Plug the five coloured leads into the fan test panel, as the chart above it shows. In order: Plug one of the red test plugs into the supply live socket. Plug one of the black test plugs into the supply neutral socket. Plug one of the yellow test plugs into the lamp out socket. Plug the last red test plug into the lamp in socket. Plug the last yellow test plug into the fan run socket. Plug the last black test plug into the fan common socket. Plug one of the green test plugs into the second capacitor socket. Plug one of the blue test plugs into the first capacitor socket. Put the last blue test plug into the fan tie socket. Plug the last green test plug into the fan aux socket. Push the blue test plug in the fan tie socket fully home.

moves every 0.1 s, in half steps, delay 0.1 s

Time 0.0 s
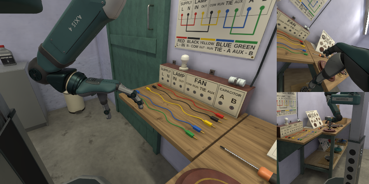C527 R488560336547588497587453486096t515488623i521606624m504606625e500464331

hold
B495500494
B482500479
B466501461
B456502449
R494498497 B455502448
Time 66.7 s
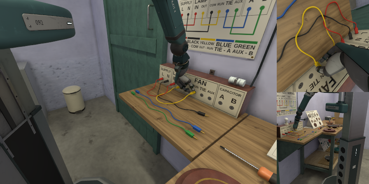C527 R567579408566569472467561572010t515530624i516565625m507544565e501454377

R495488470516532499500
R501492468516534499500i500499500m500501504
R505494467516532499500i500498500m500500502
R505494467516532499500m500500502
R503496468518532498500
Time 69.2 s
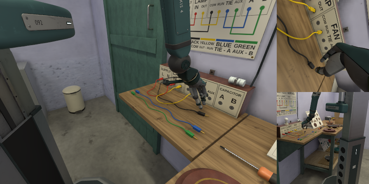C527 R569581374531591471568500573011t516528625i515565625m506543574e508448357

R498516500
R496530500
R496534500
R498532500
R498528500
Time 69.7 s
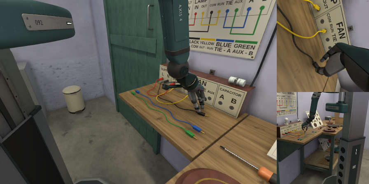C527 R568587374531591471568500573011t516528625i515565625m506543574e509453357

R498524500
R500514500
R500506500
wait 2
Rt500505500i500496500
hold
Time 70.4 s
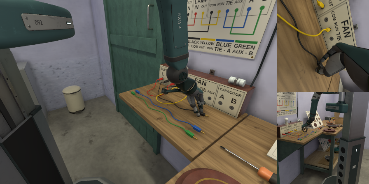C527 R568591374531591471568500573011t515528625i515565625m506543574e510457357

Rt500506500i500495500
Rt500506500i500495500
Rt500505500i500494500
Rt500506500i501494500
Rt501504499i501495499
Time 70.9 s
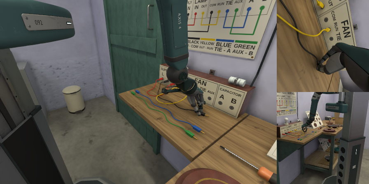C527 R568591374531591471568500573002t515535625i515561626m506543574e510457358

Rt501510496i502489496m500500498
Rt502516493i503483493m501500497
Rt502517493i503482493
Rt502517494i503482493m500500497
Rm500500497
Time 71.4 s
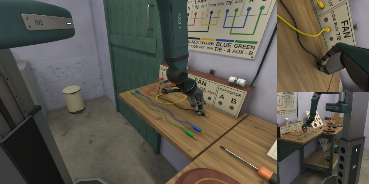C527 R568591374531591471568500573000t515537624i516559626m507543572e510458358

R498492500m500500497
R498472500498498500500m500500497
R497458508494492501500t502515495i503485494m500500497
R492458519488484503500t501509497i502490496m500500497
R486466529482476504500t501508498i502492498m500500497
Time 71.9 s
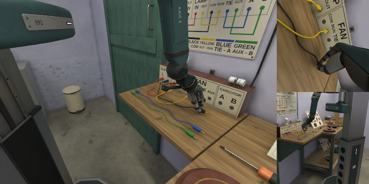C527 R567586374532590470566501575000t515537624i516559626m507544567e509453358

R485476533480470504500i501492498m500500497
R483484536478468504500m500501498
R483486536478468504500i501491497m500501498
R485486535480468504500
R483488536480468504500
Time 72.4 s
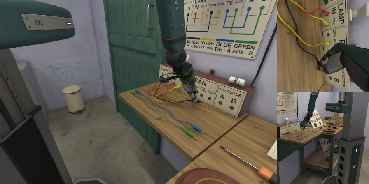C527 R564580383538585463545518588001t515536624i516560626m507545563e505445363

R483490536480468504500
R483492536480468504500
R481494536482468504500
R481498536482466502500
R483500536482466502500
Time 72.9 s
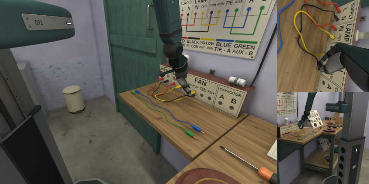C527 R560577392547579461517535592001t515536625i516559626m507545563e502443369

R483502536482466504500
R481504534482466504500
R481508536484466503500
R483508536484466501500
R485510535484466501500
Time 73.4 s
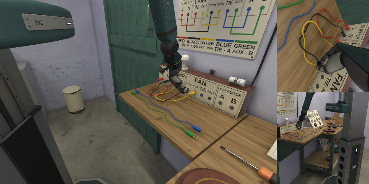C527 R556578401557574465487550586001t515536625i516559626m507545563e499444375

R491512535486468503500
R501516534486472503500t502509497i501490497
R511518529490478503500t502511496i501489496
R520520522494484501500t502513496i502487496
R517516515496490500500t501514495i502485495
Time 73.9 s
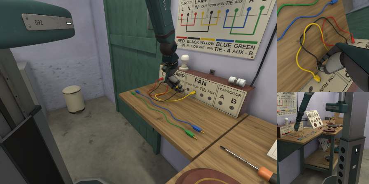C527 R555581410564571472465560572001t516536624i516559626m507545563e497449380

Rt502516494i503484494
Rt501514496i502485495
Rt501509498i501491497
Rt501508498
R504500502500498500500
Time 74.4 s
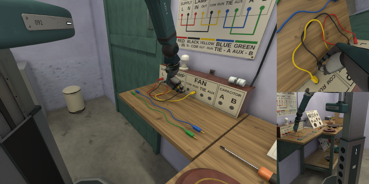C527 R557583412565571474462561569001t515536625i516559626m507545563e498453381

R508498505496492500500
R511498507496492500500
R511498507
R511500507
R508500505
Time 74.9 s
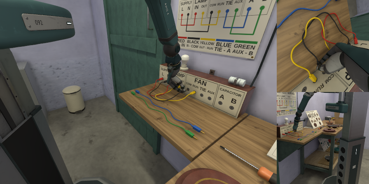C527 R559583413566571475459562566001t516536625i516559626m507545563e498454381

R506500503
R504498502
hold
hold
hold
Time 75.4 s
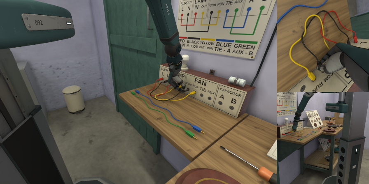C527 R561583414566571475459562566001t516536625i516559626m507545563e498455381

R506498501t501513496i502487496m500500501
R512498503t501517494i503483494
R515500507t501519493i503481493
R513502511500498500500t502522491i504478491
R515498507t502526489i505475488m500500499
